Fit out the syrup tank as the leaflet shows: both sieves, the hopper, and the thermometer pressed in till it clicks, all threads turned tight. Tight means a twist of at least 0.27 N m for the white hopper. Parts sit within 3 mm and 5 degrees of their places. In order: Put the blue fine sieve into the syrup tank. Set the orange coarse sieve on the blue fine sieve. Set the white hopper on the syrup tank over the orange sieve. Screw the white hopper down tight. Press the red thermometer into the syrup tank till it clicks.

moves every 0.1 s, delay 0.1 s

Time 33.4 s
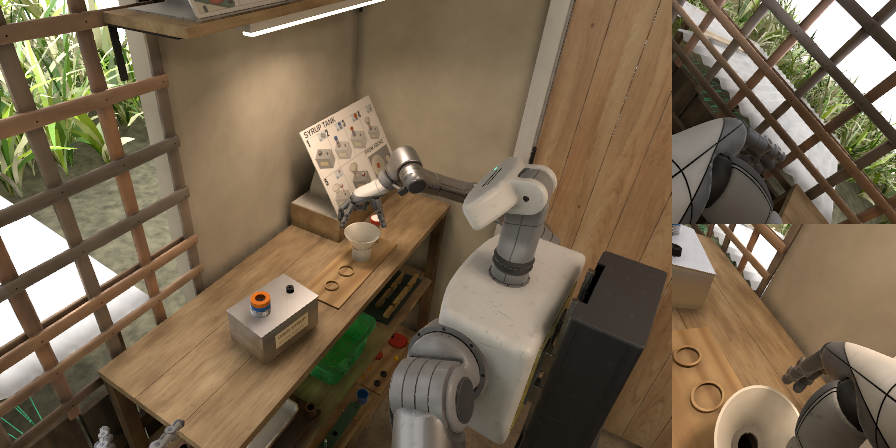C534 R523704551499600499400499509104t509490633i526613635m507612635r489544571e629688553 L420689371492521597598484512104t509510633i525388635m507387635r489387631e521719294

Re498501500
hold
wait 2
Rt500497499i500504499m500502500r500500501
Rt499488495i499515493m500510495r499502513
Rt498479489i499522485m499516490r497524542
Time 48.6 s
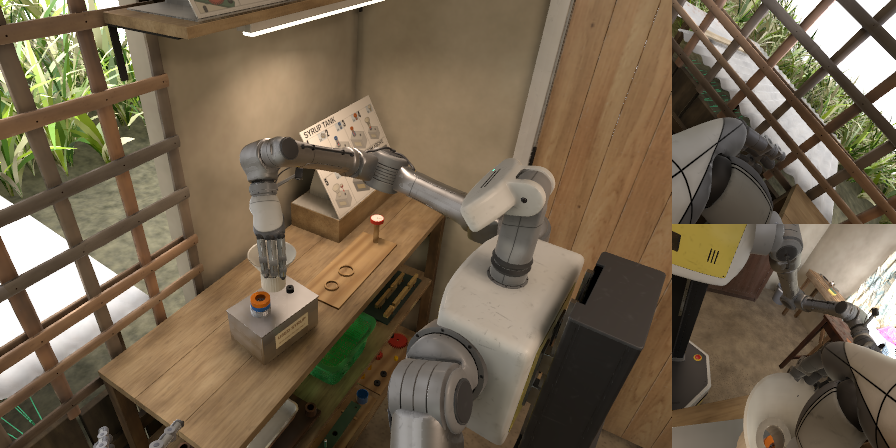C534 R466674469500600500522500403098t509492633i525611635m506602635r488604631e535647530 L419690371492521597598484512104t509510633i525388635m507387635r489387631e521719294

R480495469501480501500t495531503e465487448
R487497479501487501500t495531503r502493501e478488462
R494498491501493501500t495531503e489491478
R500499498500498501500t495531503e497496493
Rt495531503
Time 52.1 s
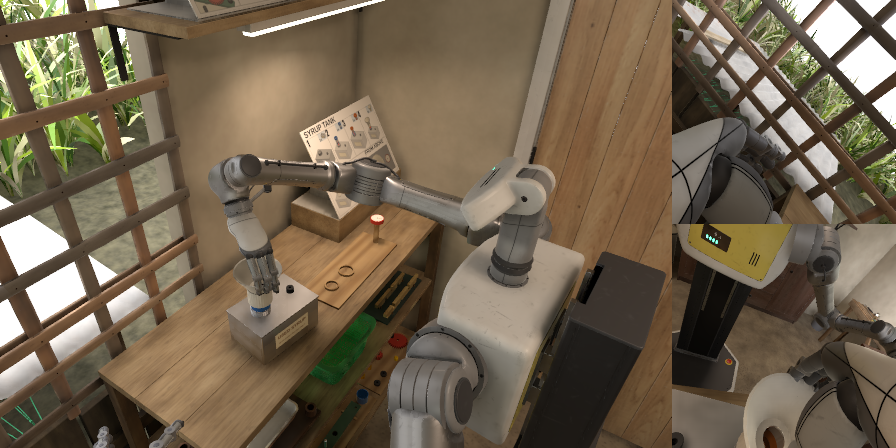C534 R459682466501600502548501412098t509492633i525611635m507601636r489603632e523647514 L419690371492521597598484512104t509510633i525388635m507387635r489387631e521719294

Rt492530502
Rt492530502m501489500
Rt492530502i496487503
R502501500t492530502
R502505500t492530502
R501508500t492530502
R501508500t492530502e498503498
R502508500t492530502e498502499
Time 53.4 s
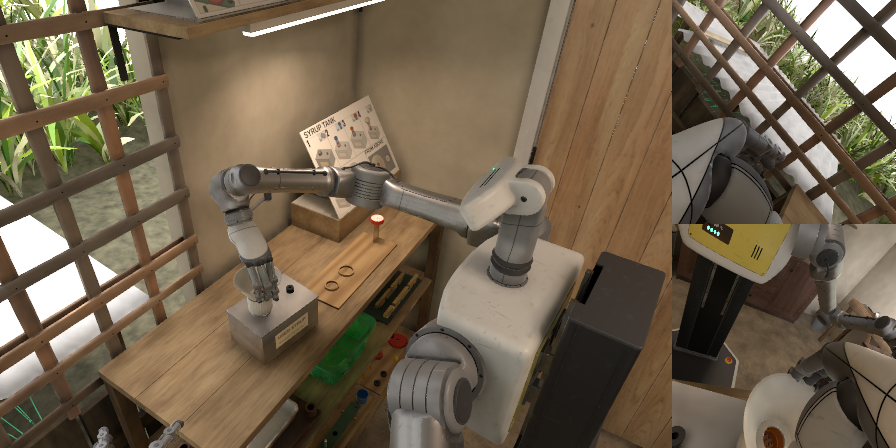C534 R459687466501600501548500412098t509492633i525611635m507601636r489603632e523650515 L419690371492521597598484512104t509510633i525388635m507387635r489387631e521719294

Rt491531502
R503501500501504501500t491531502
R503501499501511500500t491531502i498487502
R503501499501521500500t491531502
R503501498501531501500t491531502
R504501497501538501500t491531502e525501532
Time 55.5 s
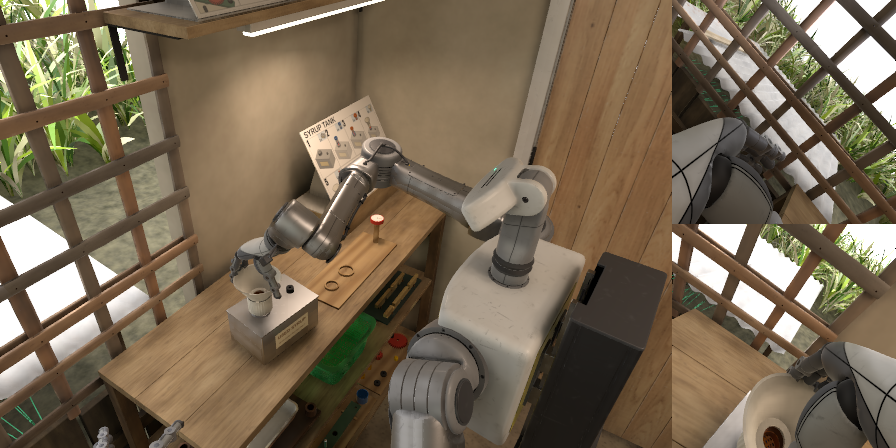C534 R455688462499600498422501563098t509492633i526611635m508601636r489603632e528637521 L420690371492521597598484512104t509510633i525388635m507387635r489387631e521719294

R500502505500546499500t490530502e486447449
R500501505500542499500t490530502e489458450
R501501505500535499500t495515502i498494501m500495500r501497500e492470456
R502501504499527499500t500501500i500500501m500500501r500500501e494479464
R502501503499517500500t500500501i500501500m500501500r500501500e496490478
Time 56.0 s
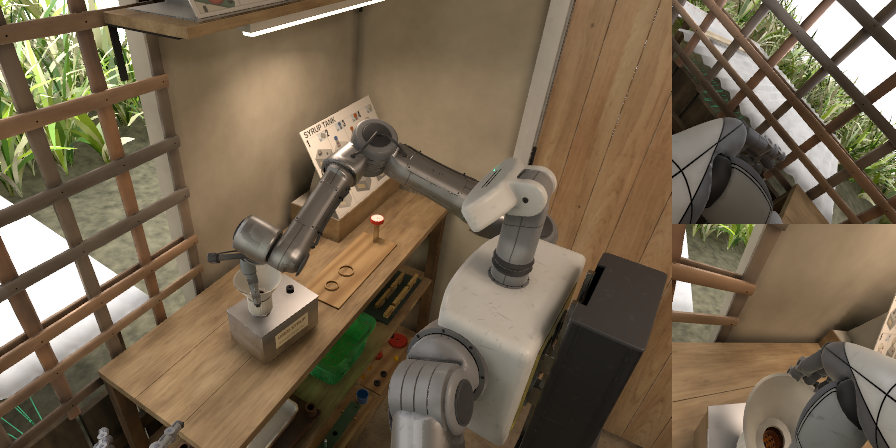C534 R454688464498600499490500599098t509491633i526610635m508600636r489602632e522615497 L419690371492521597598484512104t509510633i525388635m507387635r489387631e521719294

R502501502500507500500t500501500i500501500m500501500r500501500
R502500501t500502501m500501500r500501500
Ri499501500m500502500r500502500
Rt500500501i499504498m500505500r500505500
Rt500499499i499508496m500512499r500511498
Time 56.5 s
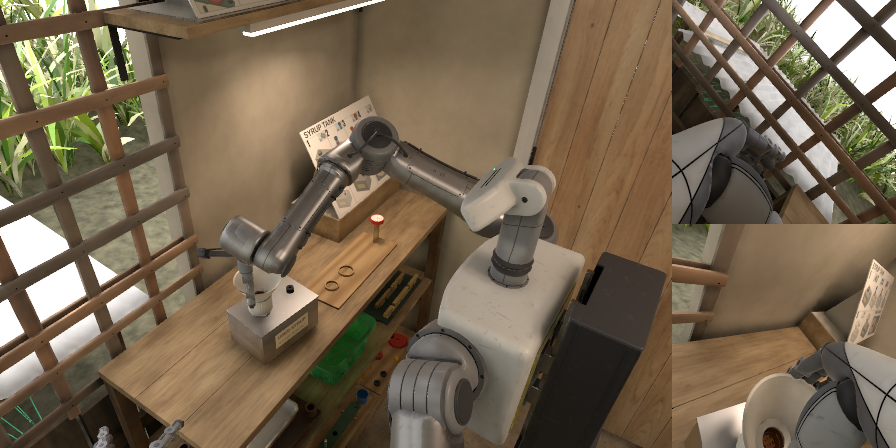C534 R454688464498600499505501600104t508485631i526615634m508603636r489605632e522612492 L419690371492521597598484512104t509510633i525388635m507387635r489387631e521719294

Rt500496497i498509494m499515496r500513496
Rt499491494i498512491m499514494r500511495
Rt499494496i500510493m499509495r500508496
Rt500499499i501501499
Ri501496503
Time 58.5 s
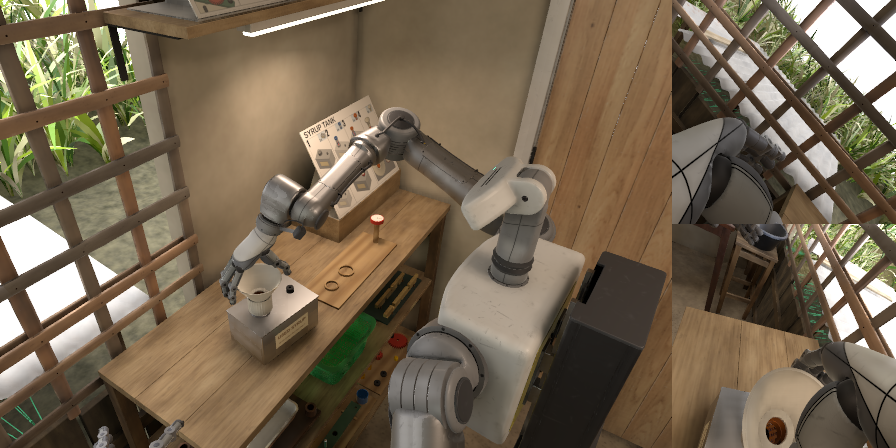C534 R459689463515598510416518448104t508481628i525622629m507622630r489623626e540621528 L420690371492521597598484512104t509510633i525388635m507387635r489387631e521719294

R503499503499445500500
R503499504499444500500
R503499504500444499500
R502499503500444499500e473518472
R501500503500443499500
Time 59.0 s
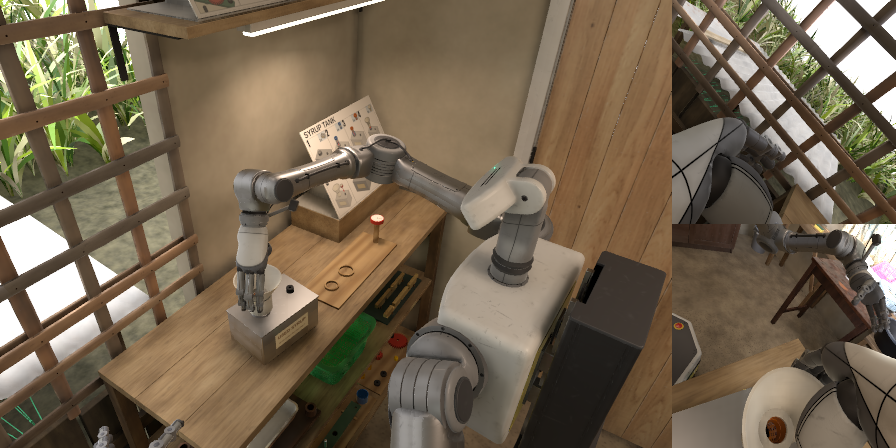C534 R459689465499598518502518402104t508481628i525622629m507622630r489623626e532636525 L419690371492521597598484512104t509510633i525388635m507387635r489387631e521719294

R501499503500444499500
R500499503501447499500e475503462
R500499502501450499500e481488463
R500499501501459499500t500504502i500497502m500497502r499496502e486478467
R500498501501471499500t501508504i500494504m500494504r499492504e493476474
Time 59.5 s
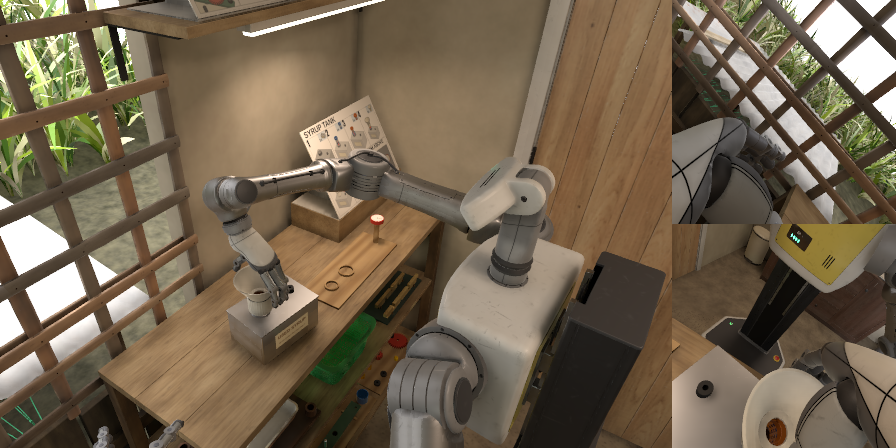C534 R458689466485598508583517447104t508481628i525622629m507622630r489623626e521639509 L419690371492521597598484512104t509510633i525388635m507387635r489387631e521719294

R501498501501483500500t501510505i500491505m500491505r500490505e494483482
R501499501501493500500t501510504i500489505m500490504r500489503
R501499500501498500500t500503501i500499500m500489502r500489502
Rt498485493m500489501r500490500
Rt499493498i500498501m500501500r500499500
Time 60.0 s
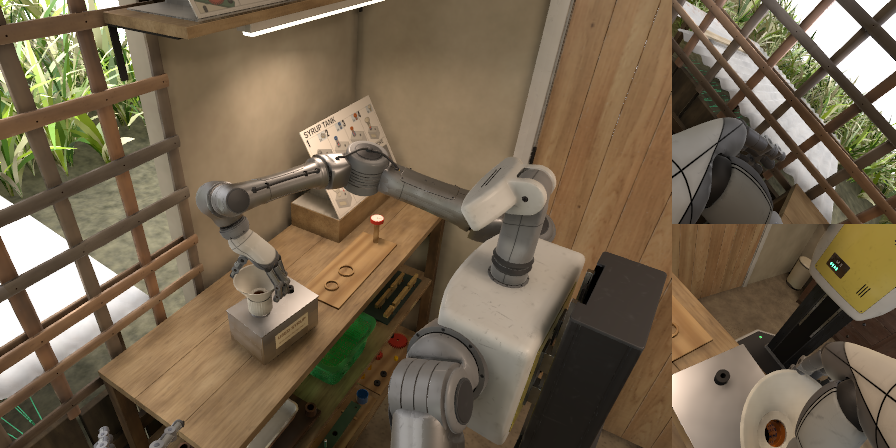C534 R457689466483598506593518467104t508488632i525616633m506607635r489606631e519631502 L420690371492521597598484512104t509510633i525388635m507387635r489387631e521719294

Rt500509503i500495502m500503500
Rt501521506i499491503m500502500
Rt501520505i499489504m500497500e498507499
Rt500515503e497517501
Rt500517504i499486504m500495500r500497500e495525501
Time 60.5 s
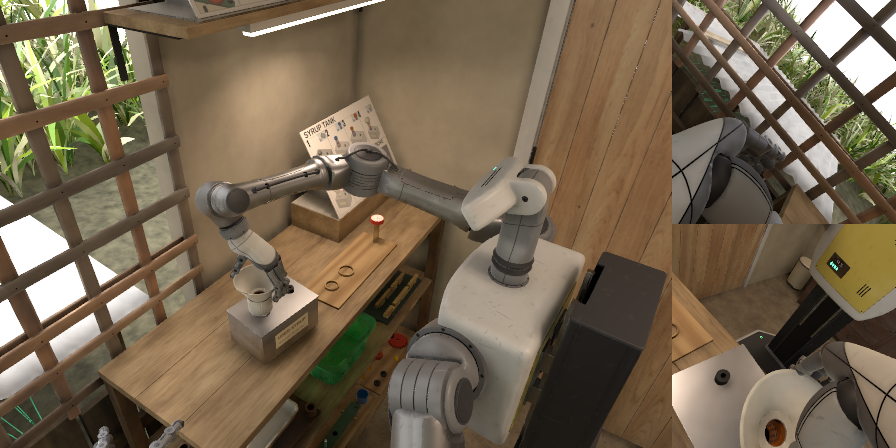C534 R457688466484598506593518467104t509489632i526618633m506606636r489607631e519632502 L420690371492521597598484512104t509510633i525388635m507387635r489387631e521719294

Rt500516504e495528500
R502501500t500517504m500498500
R503502500t500518504
R503503500t500519504i498489503
Rt500519504
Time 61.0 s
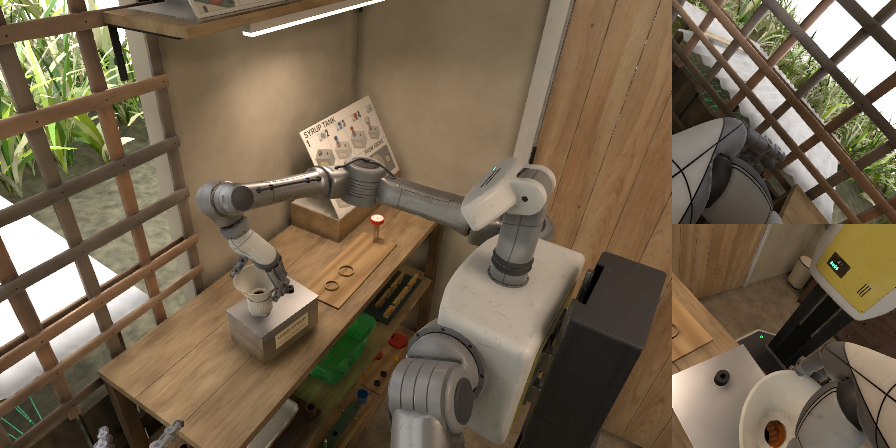C534 R458689466483598506593518467104t508487632i526613634m506602636r489604631e518641504 L419690371492521597598484512104t509510633i525388635m507387635r489387631e521719294

R503502500t500520505
Rt500520505i499491503
R503502499500505500500t500520505
R503502499500513500500t501521505
R502503499499524499500t501522506
R502503498499535499500t501522506e508502515
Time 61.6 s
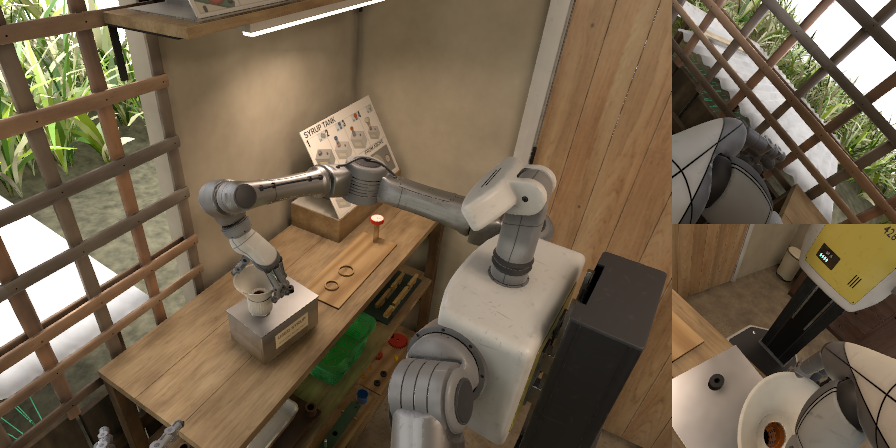C534 R458688466484598509587518455104t508485631i526614634m506602636r489604631e519641506 L420690371492521597598484512104t509510633i525388635m507387635r489387631e521719294

R503503497500544500500t501522505
R502503497500550500500t501522506
R501503497498552500500t501522506e518498529
R501503497498552500500t501522506
R500503497498552500500t501522506e520490525
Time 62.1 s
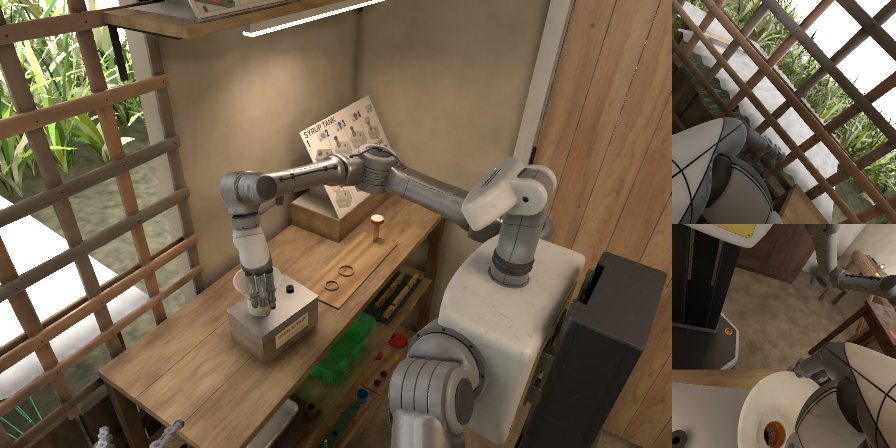C534 R459688465496598519523519405104t508486631i527615634m506602636r489604631e526640518 L420689371492521597598484512104t509510633i525388635m507387635r489387631e521719294

R499503497498552500500t501521505
R499503498499552501500t502522505
R498503499499553501500t502522505i497489503e517476511
R498503499499552501500
R498503500499552501500
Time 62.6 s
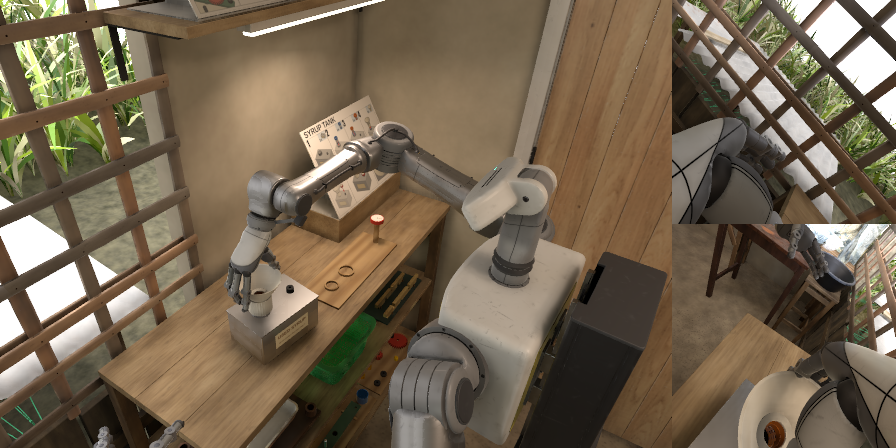C534 R458689462513598514434519427104t508486632i527616634m506602636r489604631e536630528 L420690371492521597598484512104t509510633i525388635m507387635r489387631e521719294

R498503502499552501500
R499503502499552501500
R499503503500552501500e492483482
R499503504500553501500
R500503504500553500500
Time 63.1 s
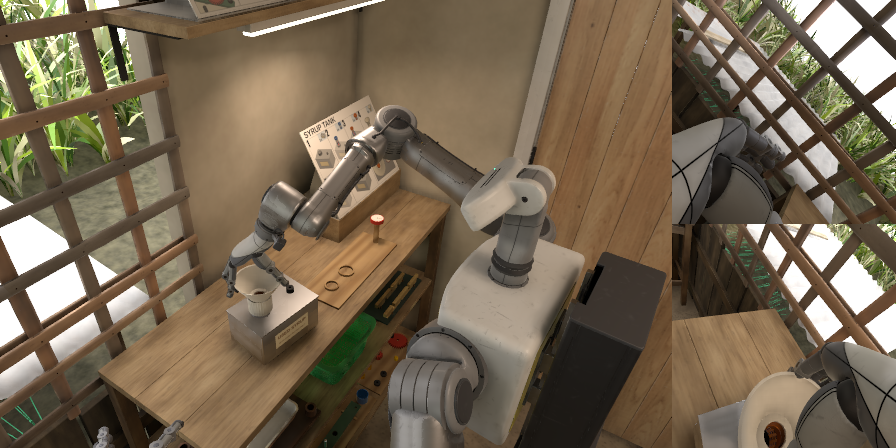C534 R456689462518598497402518513104t508486632i526615634m506602636r489604631e537618523 L419690371492521597598484512104t509510633i525388635m507387635r489387631e521719294

R501503504500553500500e483489470
R502503504501550500500e483489468
R502503504502547500500e483494469
R503503504501541500500t501511503i498494502e485498473
R504503503501532500500t500501500i500501500
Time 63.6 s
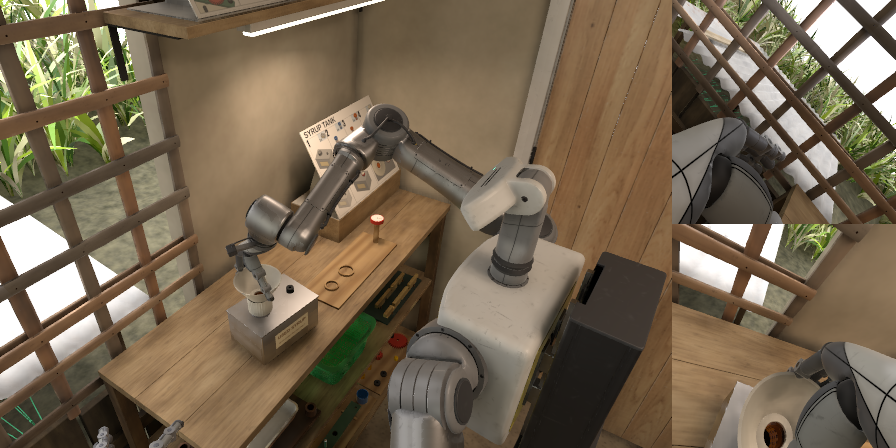C534 R455689463509598484451518585104t508486632i526615634m506602636r489604631e530612509 L419690371492521597598484512104t509510633i525388635m507387635r489387631e521719294

R504503501501520500500t500500499m500501500r500501500
R503502500501509500500i500501500
Rt500499500i499501500m500502500r500502500
R503501500500501500500t500498499i499501499m500502500r500502500
R502500500t499495497i499505497m500506500r500506500
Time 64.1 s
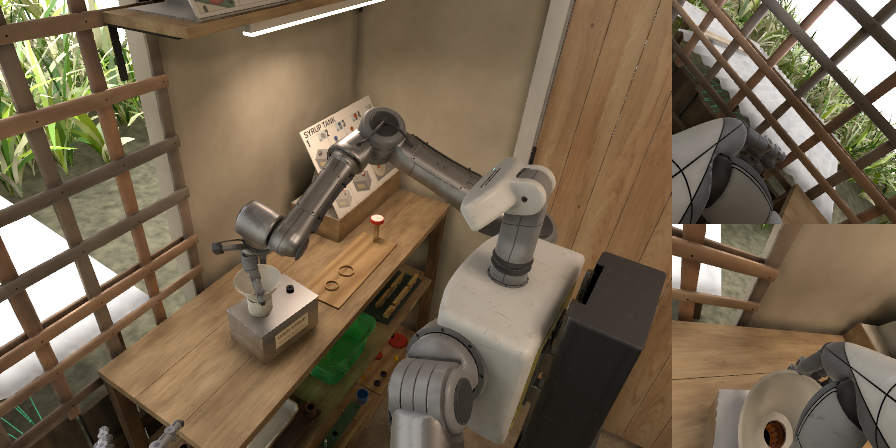C534 R455690464504599483474517595104t508483630i527618633m506603636r489605631e527611503 L420690371492521597598484512104t509510633i525388635m507387635r489387631e521719294

Rt499492495i497504496m500512498r500512498
Rt499494496i497509492m500516495r500513495
Rt500499499i498509493m500512495r500511495
Rt500502500i500502498
Rt500502501i501496503
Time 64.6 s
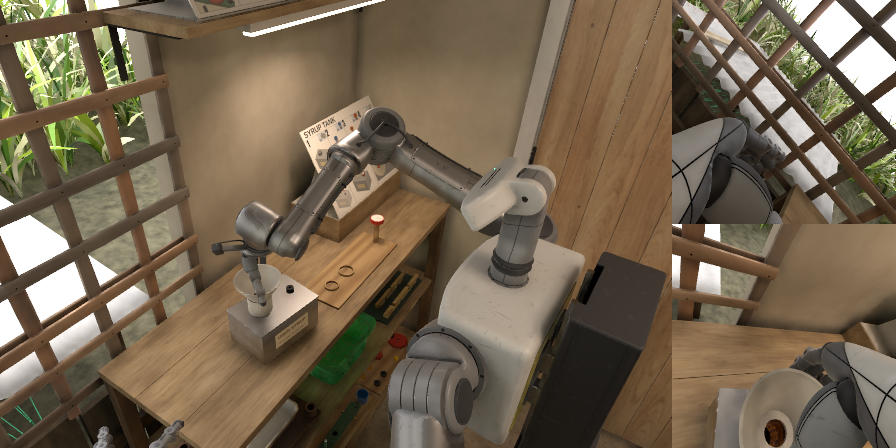C534 R455690464505598483474517595104t507478627i524628625m507621631r488621626e527612503 L420690371492521597598484512104t509510633i525388635m507387635r489387631e521719294

Rt500502501m500501499
Ri500497502
R502499500500495500500
R502499499500486500500
R502498497500475500500
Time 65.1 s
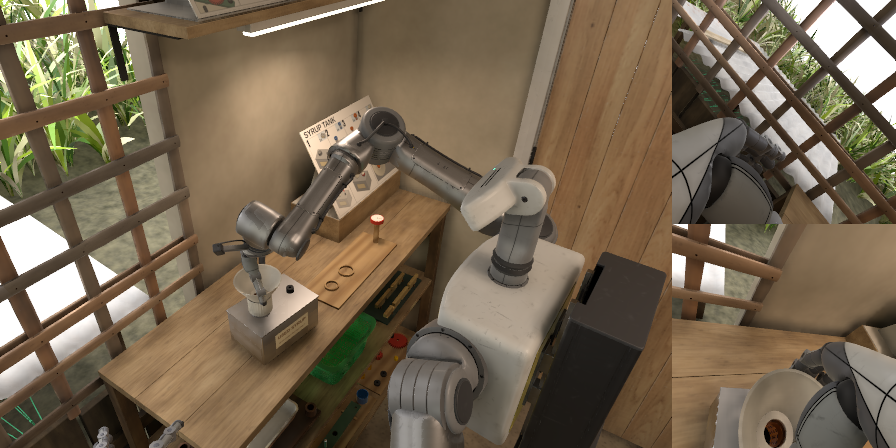C534 R455690464506598484469517594104t508480628i525622629m507622630r488623626e527612503 L419690371492521597598484512104t509510633i525388635m507387635r489387631e521719294

R503498496499463500500
R504498496499455500500e514505527
R505499497499451501500e516507529
R505499498499448501500e516512531
R505499499499448500500e515515529
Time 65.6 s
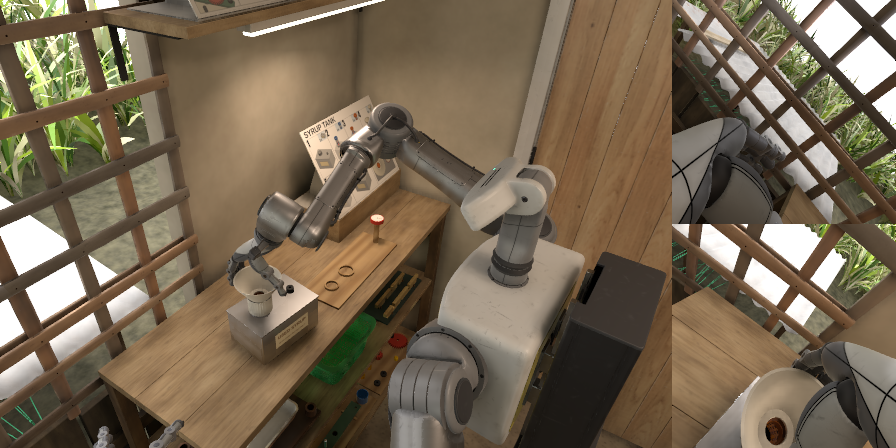C534 R456689462516598492413518546104t508480628i525622629m507622630r488623626e533613515 L420690371492521597598484512104t509510633i525388635m507387635r489387631e521719294

R505499500499448500500e513516525
R506499500499448500500
R505499501499448500500
R504499502499448500500
R504499502499448500500
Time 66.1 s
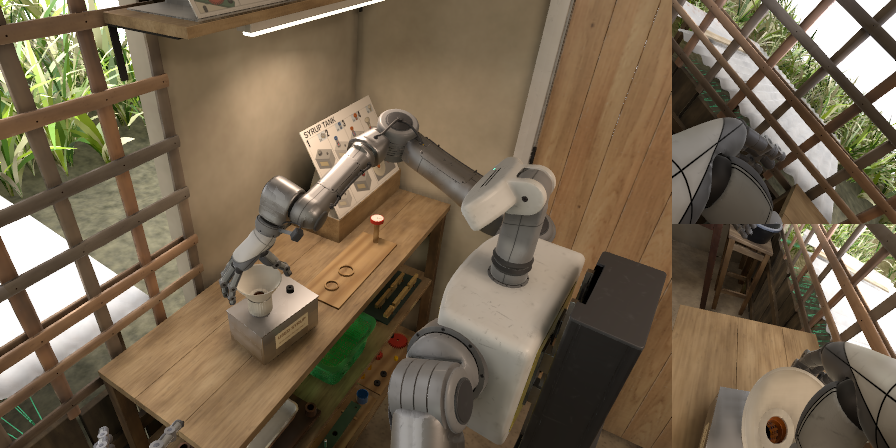C534 R459689463516598510414519453104t508480628i525622629m507622630r488623626e539622527 L420690371492521597598484512104t509510633i525388635m507387635r489387631e521719294

R504499502499448500500
R504499502499448499500
R503499503499448499500e480525485
R503499503499447499500
R502499503500447499500
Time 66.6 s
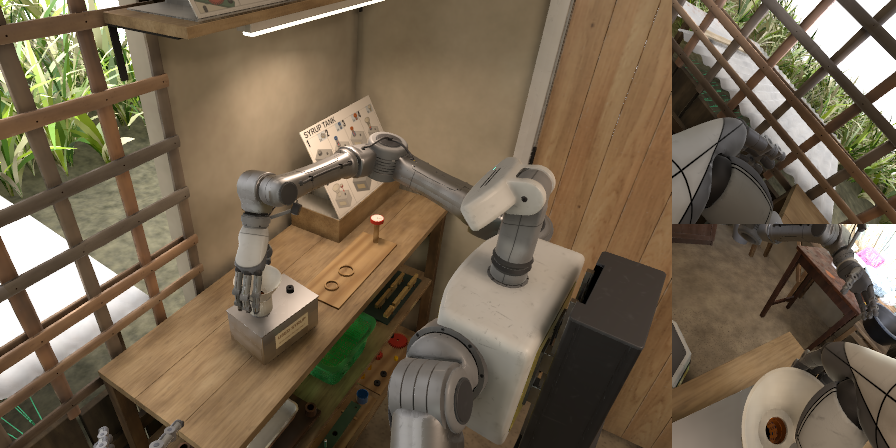C534 R459689465501598518490518402104t508480628i525622629m507622630r488623626e533636526 L419690371492521597598484512104t509510633i525388635m507387635r489387631e521719294

R501499503500448499500e475510468
R501499503501448499500
R500499502501449499500
R500500501501454499500e481491465
R500499501501461499500t500503502i500497502m500497502r500496502e489477470
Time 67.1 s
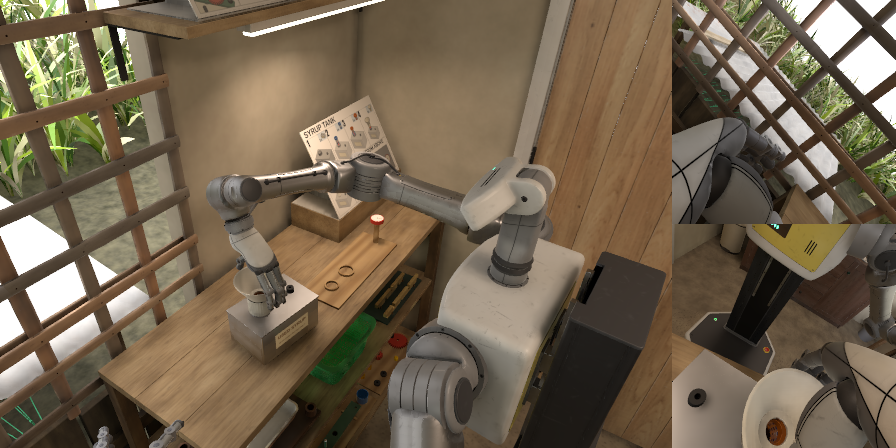C534 R458689466486598510575517436104t508480628i525622629m507622630r488623626e522642512 L419690371492521597598484512104t509510633i525388635m507387635r489387631e521719294

R501498501501472500500t501506504i500494504m500494504r500493504e491479477
R501498501501483500500t501509505i500491505m500491505r500490505e495486484
R501499501501492500500t501504502i500490504m500489503r500490503
Rt500500499i500489503m500489502r500489502
Ri500501500m500490501r500490500
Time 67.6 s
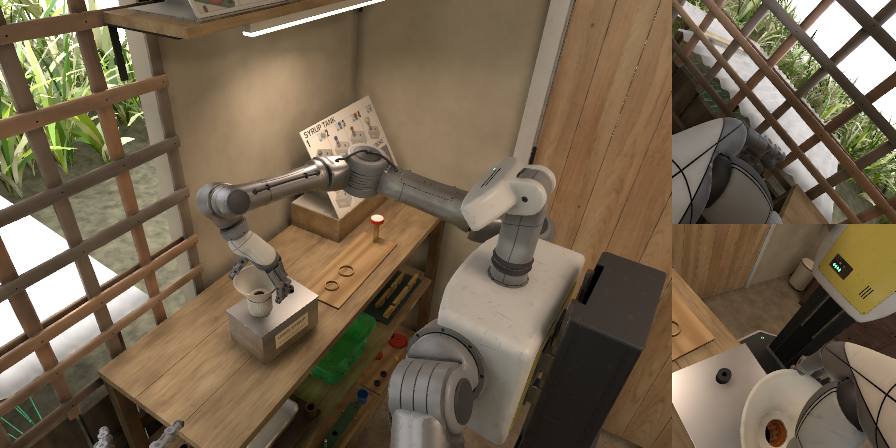C534 R457689466483598506593518469104t508486632i525613634m507610635r489610631e519633503 L420690371492521597598484512104t509510633i525388635m507387635r489387631e521719294

R501499500r500495500
Rm500495500r500495500
Rt500501500i500497501m500501500r500501500e497512499
Rt500507502i500493502m500499500e497519501
R502500500500504500500t500512503i499490503m500498500e498517502
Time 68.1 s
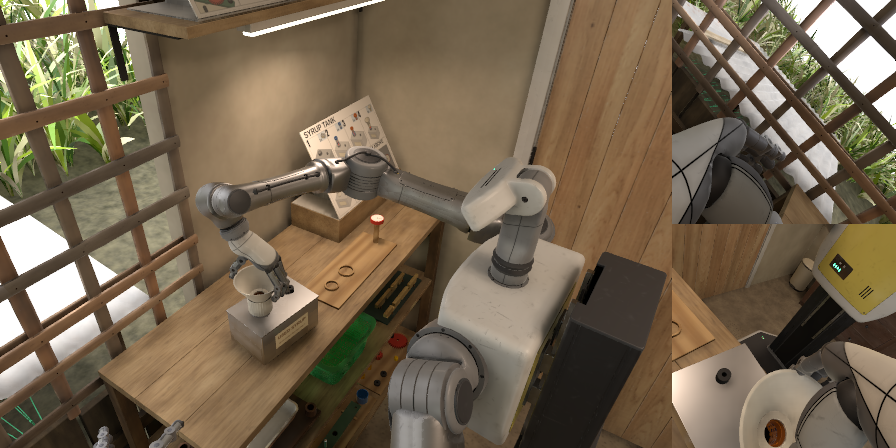C534 R457689466483598506593518469104t508487630i525616633m506603636r489603631e519635503 L420690371492521597598484512104t509510633i525388635m507387635r489387631e521719294

R504501499500512500500t499512503i499491503
R505502498500522500500t499512503i499491503m500497500
R505502497500533500500t499512503r500499500
R504502497500542500500t500513503e511500521
R503502496499548499500t500514503i498493502e515497525
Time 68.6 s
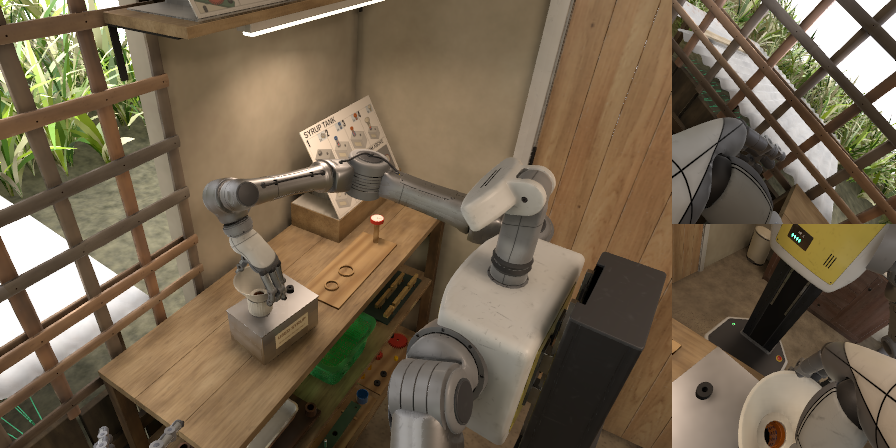C534 R458689466486598513574519436102t508487632i526612635m506599636r489604631e521639509 L420690371492521597598484512104t509510633i525388635m507387635r489387631e521719294

R502502496499552500500t500516503e518495528
R501502496499553500500t500515503e521492528
R501502496499553500500t500514503e523488526
R500502496499552501500t500514503i499492503e522483522
R499502497499552501500t500514503e520478516
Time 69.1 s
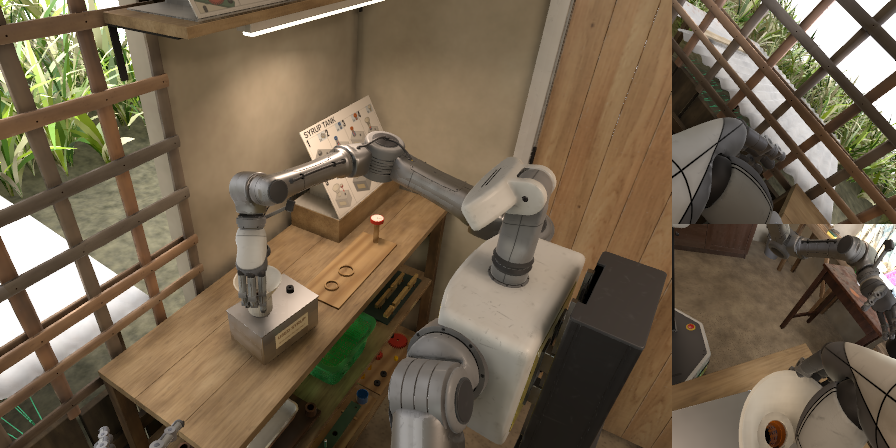C534 R459689464503598519489519402102t509488632i525613634m506599636r489603631e531633522 L420690371492521597598484512104t509510633i525388635m507387635r489387631e521719294

R498502498499552501500t500514503
R498503499499552501500t500514503i498490503e514466500
R498503500499552501500t500515503
R499503501499553501500t501515503
R499503502500553501500t501515503
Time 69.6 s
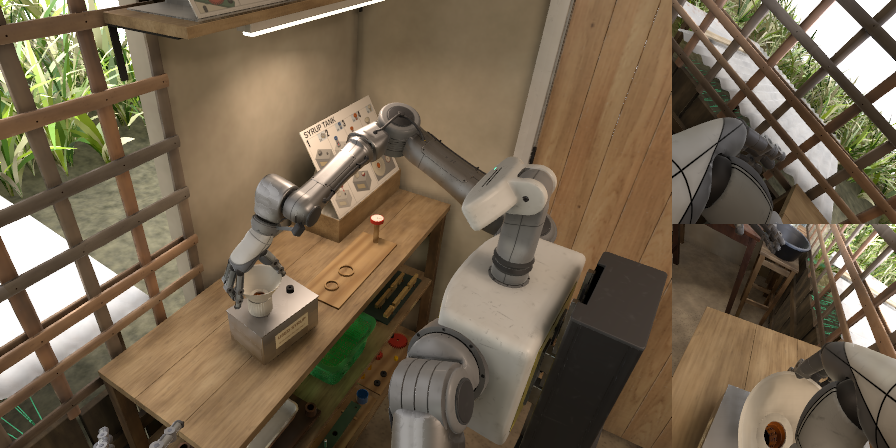C534 R458689462516598508414518453103t508487632i526614634m506599636r489603631e539617525 L420690371492521597598484512104t509510633i525388635m507387635r489387631e521719294

R499503502500552501500t501515503e494479477
R499503503500552501500t501514503
R499503504500553500500
R500503504501553500500e484488467
R501503504501552500500e484489464
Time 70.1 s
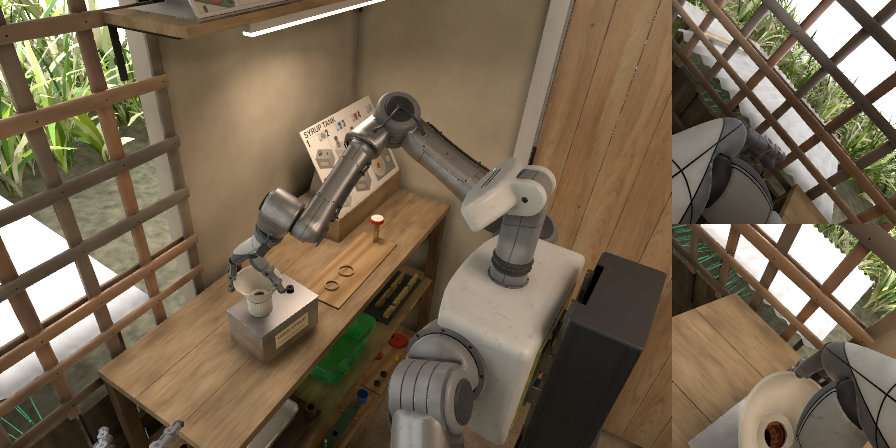C534 R455689462516598491413519546103t508487632i526615634m506599636r489603631e536606513 L419690371492521597598484512104t509510633i525388635m507387635r489387631e521719294

R502503504501549500500e484494465
R503503504501543500500t501509502i498494502e486498470
R503503503501534500500t500501500i500499500
R503502502501523500500t500499500i500501500m500501500r500501500
R503502501501511500500
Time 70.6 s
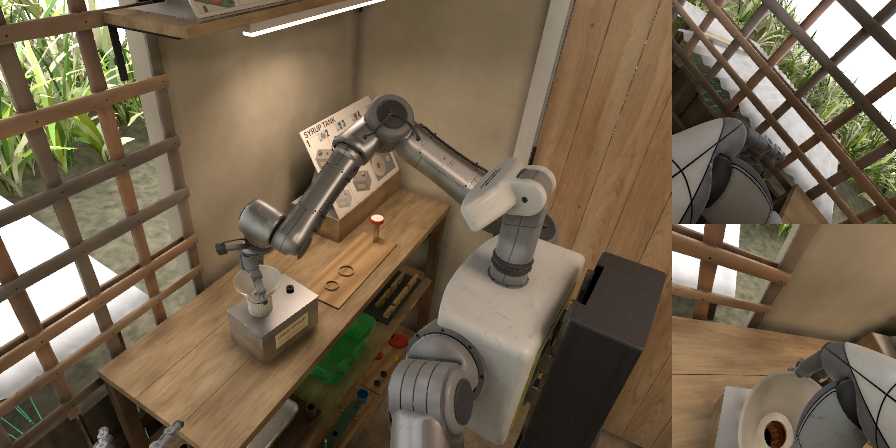C534 R455690464505598482469518593104t508487631i527616634m506599636r489603631e529602498 L419690371492521597598484512104t509510633i525388635m507387635r489387631e521719294

Rt500500501i499501499m500502500r500502500
Rt500501501i499503499m500502500r500502500
Rt500499500i499506497m500505500r500504500
Rt500498498i498508494m500511500r500510499
Rt500496496i498510491m500516497r500514496
Rt499494495i498508492m500515495r500512495
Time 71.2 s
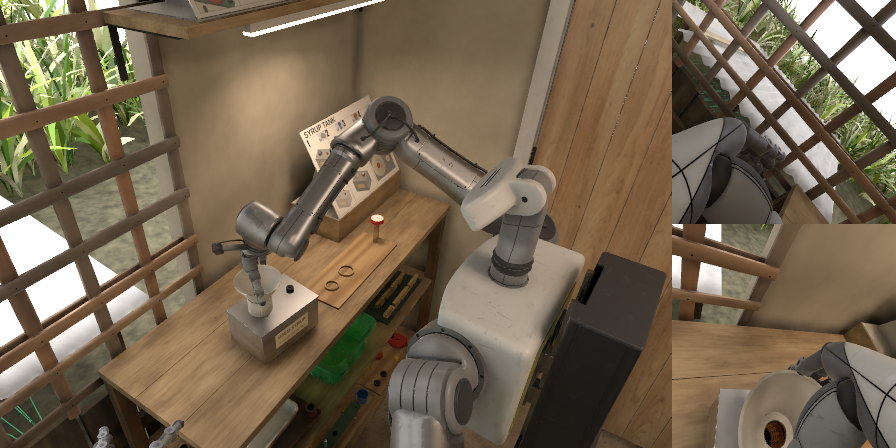C534 R455690464504598483474518595104t508481630i526621632m507606636r489610631e528602496 L420690371492521597598484512104t509510633i525388635m507387635r489387631e521719294

Rt499494495i500504497m500511495r500508496
Rt499493495i500499501
Rt500500501i500497503
R502499500500497500500t500505504i500497503
R502499499500489500500i500497503
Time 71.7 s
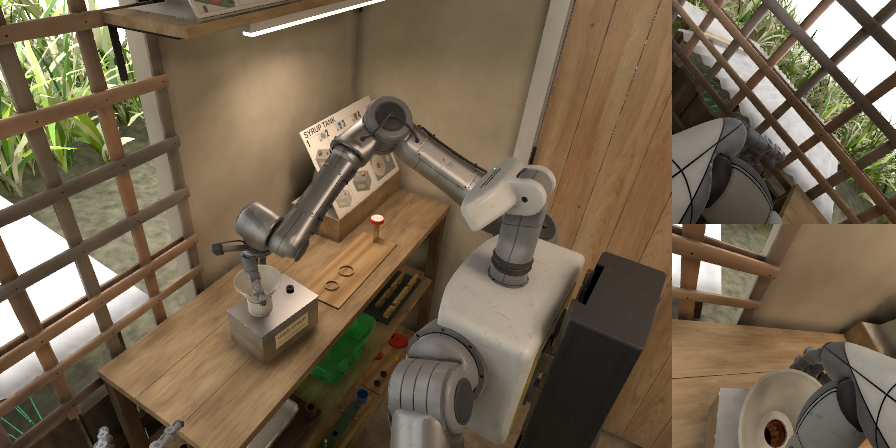C534 R455690464504598483474518595104t507473625i525626626m507622630r488623626e528602496 L419690371492521597598484512104t509510633i525388635m507387635r489387631e521719294

R502498497500478500500t501504501i500497502
R503498496500465500500
R504498496500456500500e513503528
R505499498499450500500i500499500e515506532
R505499498499448500500e515511535
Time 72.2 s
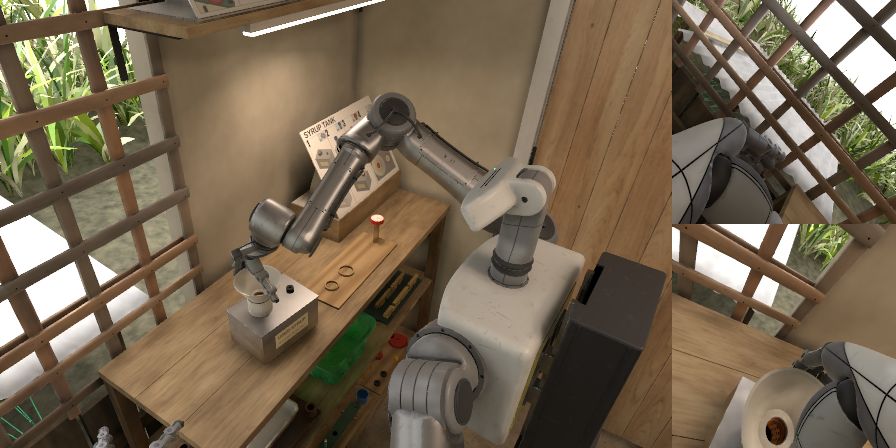C534 R456690462513598488432518571104t508480628i525623629m507623630r489623626e532603504 L419690371492521597598484512104t509510633i525388635m507387635r489387631e521719294

R505499499499448501500e514515534
R505499500499448501500e512517531
R506499500499447500500e510519527
R505499501499448500500
R504499502499448500500
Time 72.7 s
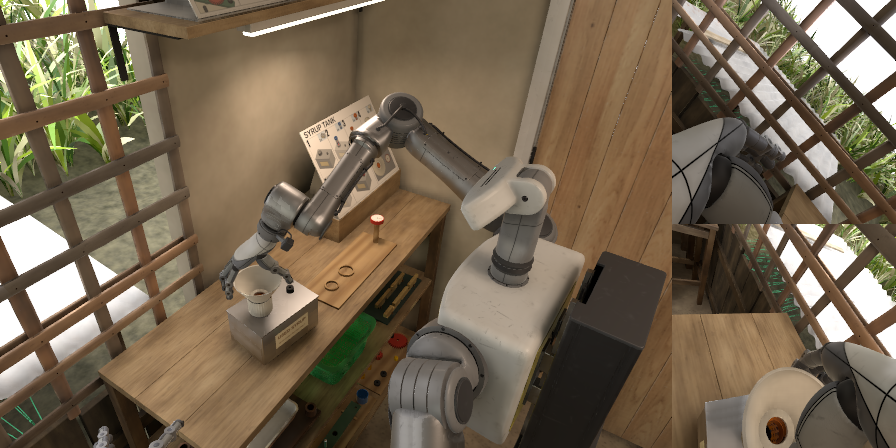C534 R458690462518598504403518483104t508480628i525622629m507623630r489623626e539610521 L420690371492521597598484512104t509510633i525388635m507387635r489387631e521719294

R504499503499448500500
R504500503499448499500
R504500503499447499500
R504499503499447499500e479533490
R503499503500447499500e477525481
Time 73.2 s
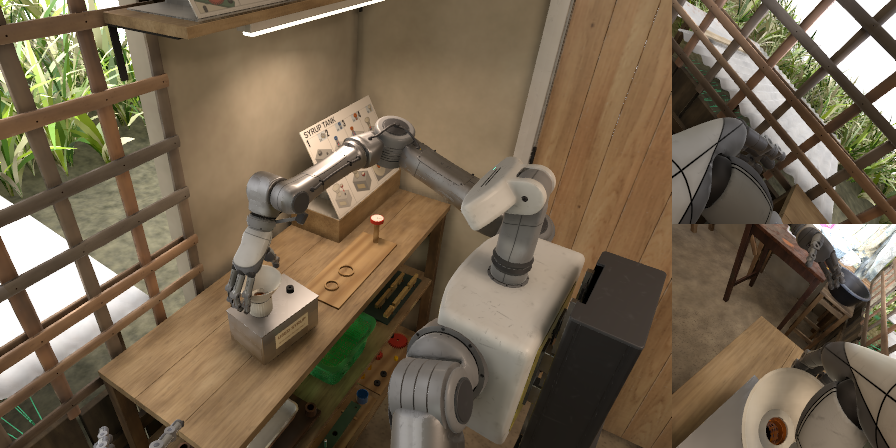C534 R459690464507598517461518410104t508480628i525622629m507623630r489623626e536628527 L419690371492521597598484512104t509510633i525388635m507387635r489387631e521719294

R502499503500448499500
R501499503500447499500e473517469
R500500503501447499500
R500500503501449499500e476506464
R500499502501453499500
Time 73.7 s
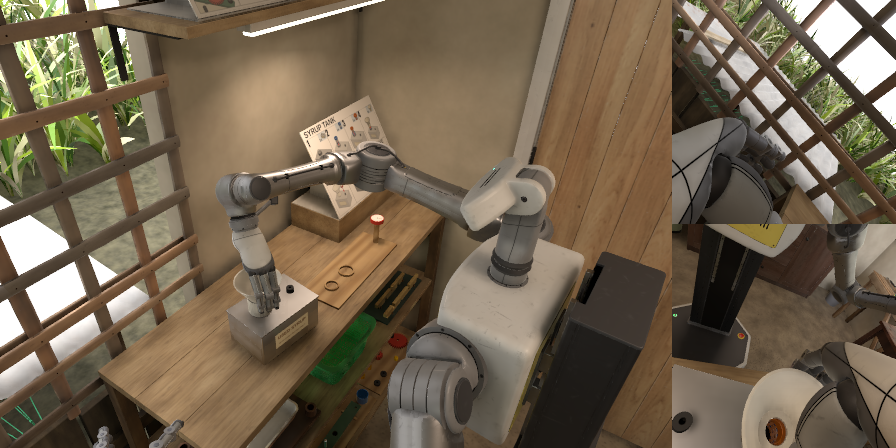C534 R458690466489598514554518418104t508480628i525622629m507623630r489623626e524638515 L419690371492521597598484512104t509510633i525388635m507387635r489387631e521719294

R500498502501459499500t500504502i500499501m500497502r500497502e486489469
R501499501501469499500t501507504i500495503m500493504r500494504e490481474
R501499500501480500500t501510505i500492505m500490505r500491505e494485482
R501499500501491500500t500504502i500490505m500489503r500490503
Rt499494497i500489503m500489501r500489502
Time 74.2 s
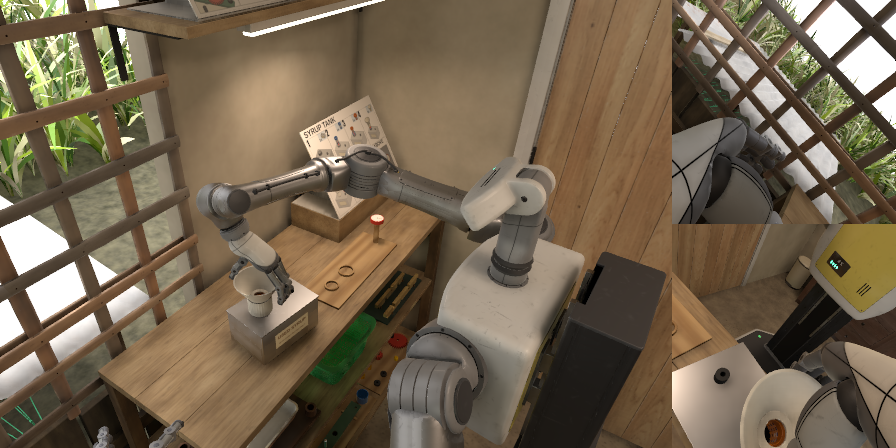C534 R457690466483598505593517469104t508486631i525617632m506616634r489617630e519633503 L419690371492521597598484512104t509510633i525388635m507387635r489387631e521719294

Rt498486493i500499500m500490500r500489501
Ri500502499m500495500r500494500
Rt499492496i500504499m500495500r500496500
R502499500t500504501i500490502m500499500r500497500
Rt499509503i499486503m500498500e497512500
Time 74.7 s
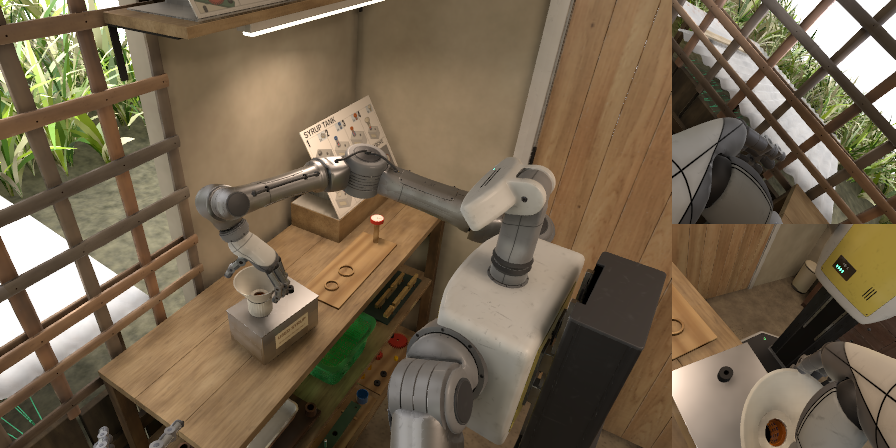C534 R457690466483598505594518471104t507475626i525615633m506603635r489603631e519633502 L419690371492521597598484512104t509510633i525388635m507387635r489387631e521719294

Rt499513505i499486503m500498500e496519501
R502500501t499509503
R502501500t500513503i499487501m500493500r500497500e498508499
R503501499500505500500t499511501i500487500m500493500r500494500
R503501499500513500500t499510502i500488500m500494500r500493500
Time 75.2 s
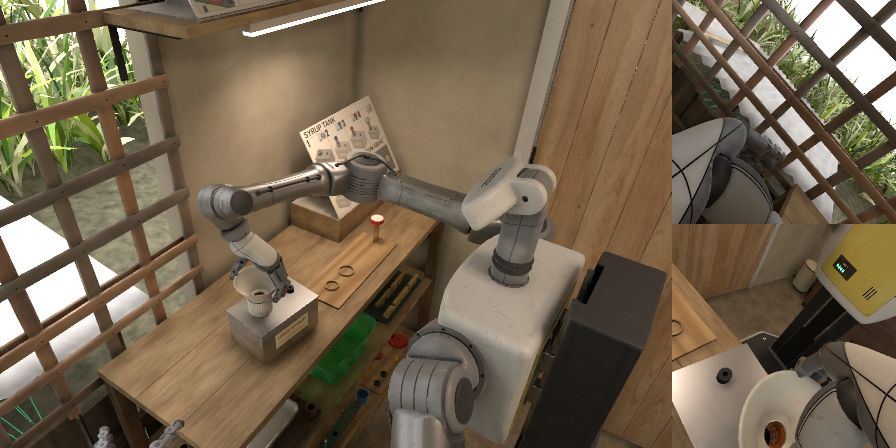C534 R458690466483598505594518470097t509487631i525603636m506598635r489600631e518638504 L420690371492521597598484512104t509510633i525388635m507387635r489387631e521719294

R504501499500524499500t499509501
R504500497500535499500t499508501i499493501
R504501497499544499500t499509501e512498521
R504501496499550500500t499508501e515495526
R503501496499552500500t498508501r500499500e519493528
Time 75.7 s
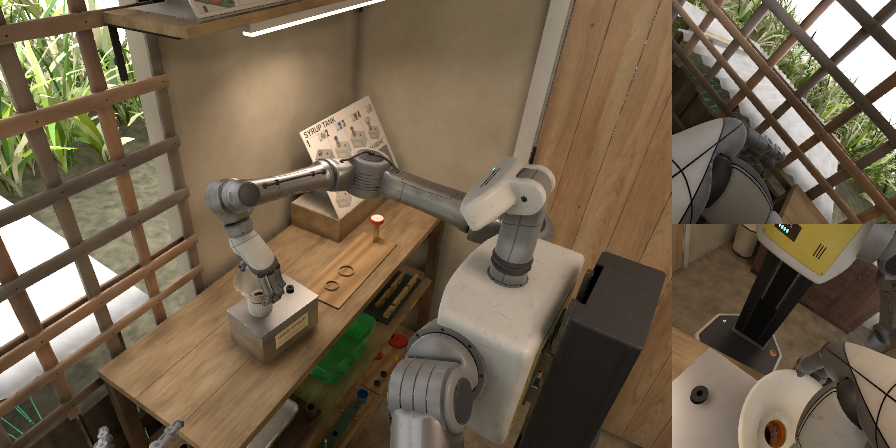C534 R458690466487598514567519428091t509489631i526599635m506594635r489594631e522638512 L419690371492521597598484512104t509510633i525388635m507387635r489387631e521719294

R502501496498553500500t498508501e520490527
R501501496498553500500t498508501e521486524
R500501496498553500500t498508501i498492501e521480519
R500501497499552500500t498508501e519474512
R499501497499552501500t498508501
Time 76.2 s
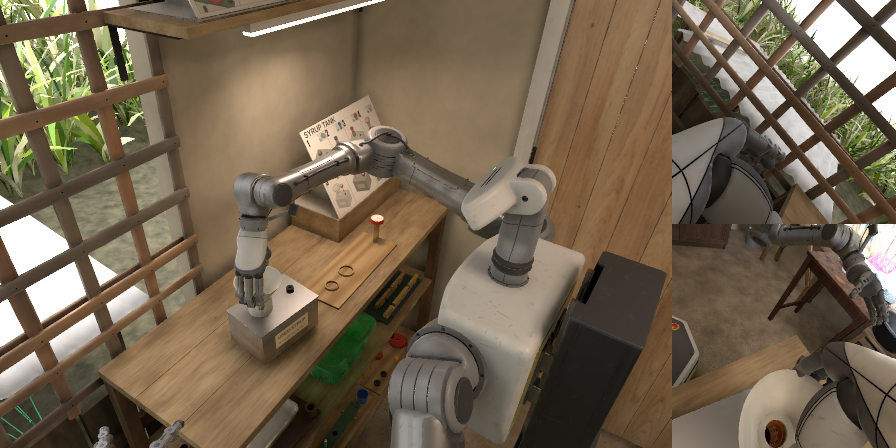C534 R459690464505598519478519404092t509489631i526600635m506594635r489593631e533629524 L420690371492521597598484512104t509510633i525388635m507387635r489387631e521719294

R498501498499553501500t498508501
R498501499499553501500t498508501e509463489
R498501500499552502500t498508501
R498501500499552502500t498508501e500471479
R499501501499552501500t498508501
